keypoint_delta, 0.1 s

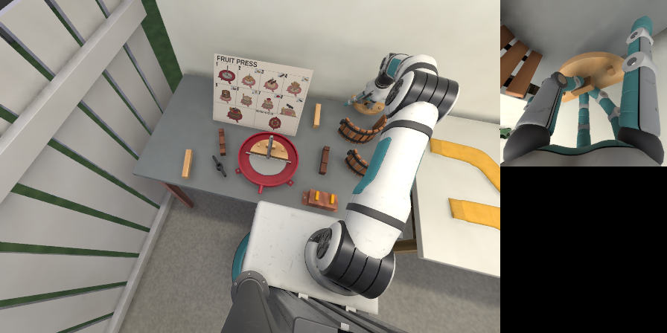R 563 754 685, 20 96 18, 33 -24 91, 11, tips 0 -13 146, 98 -32 142, 7 12 146, -7 11 146, -92 -29 144. Base. Camera 843, 0 91 42, 100 0 0

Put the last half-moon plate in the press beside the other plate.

R500471500504498510497503491t500514491i502499498m497489494r502489494l502501501 B500500500
